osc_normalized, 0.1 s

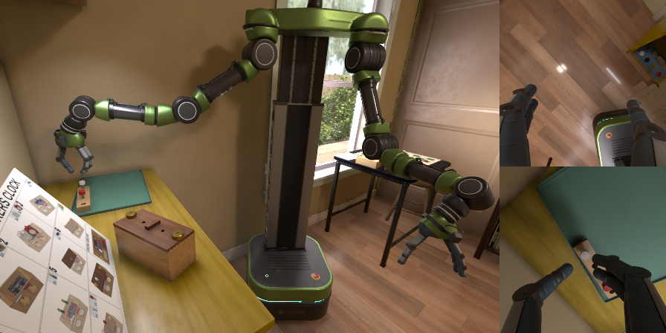R 318 -901 926, 0 2 -100, -9 100 2, 28, tips 0 -23 146, 12 22 147, -12 22 147. L 613 281 767, 22 -6 -97, -25 -97 0, 126, tips 0 75 145, 12 -74 147, -12 -74 147. Base. Camera 1159 -273 1258, -94 2 -34, 1 100 3

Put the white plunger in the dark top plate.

[-0.003, 0.008, -0.051, 0.000, 0.000, 0.000, 0.56, 0.000, 0.000, 0.000, 0.000, 0.000, 0.000, 0.000, 0.000, 0.000, 0.000, 0.000, 0.000, 0.000, 0.000, 0.000, -1.00, 0.000, 0.000, 0.000, 0.000, 0.000, 0.000, 0.000, 0.000, 0.000, 0.000, 0.000, 0.000]
